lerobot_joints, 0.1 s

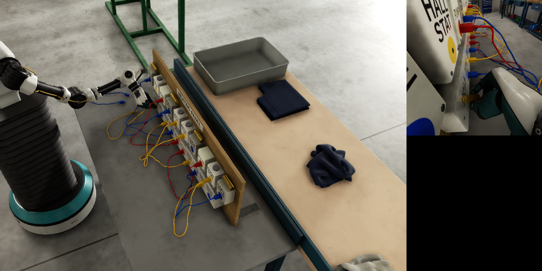R joints 42 7 52 -48 -84 137, 603 -453 69, 54 -39 -75, -58 -82 0, 0, tips 9 37 122, 16 59 127, 6 45 63, -10 43 56, -22 42 50. Torso joints 369. Base. Camera -303 -1784 1506, 48 49 -72, 74 -67 4
{"j1.pos": 42.1, "j2.pos": 6.9, "j3.pos": 52.0, "j4.pos": -47.5, "j5.pos": -83.8, "j6.pos": 137.0, "grip.pos": 0, "thumb_x.pos": 8.7, "thumb_y.pos": 37.1, "thumb_z.pos": 122.3, "index_x.pos": 16.3, "index_y.pos": 59.0, "index_z.pos": 126.7, "middle_x.pos": 6.4, "middle_y.pos": 45.0, "middle_z.pos": 62.9, "ring_x.pos": -10.3, "ring_y.pos": 43.2, "ring_z.pos": 55.6, "little_x.pos": -22.1, "little_y.pos": 41.7, "little_z.pos": 50.5, "t1.pos": 369.4, "forward.pos": 0.0, "left.pos": 0.0, "turn_left.pos": 0.0}

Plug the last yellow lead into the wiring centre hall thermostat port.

{"j1.pos": 43.3, "j2.pos": 7.0, "j3.pos": 49.7, "j4.pos": -47.4, "j5.pos": -82.5, "j6.pos": 137.7, "grip.pos": 0, "thumb_x.pos": 22.7, "thumb_y.pos": 65.1, "thumb_z.pos": 109.4, "index_x.pos": 24.3, "index_y.pos": 20.0, "index_z.pos": 104.7, "middle_x.pos": 6.4, "middle_y.pos": 45.0, "middle_z.pos": 62.9, "ring_x.pos": -10.7, "ring_y.pos": 42.8, "ring_z.pos": 55.2, "little_x.pos": -21.3, "little_y.pos": 40.8, "little_z.pos": 51.1, "t1.pos": 369.4, "forward.pos": -0.1, "left.pos": 0.0, "turn_left.pos": 0.0}
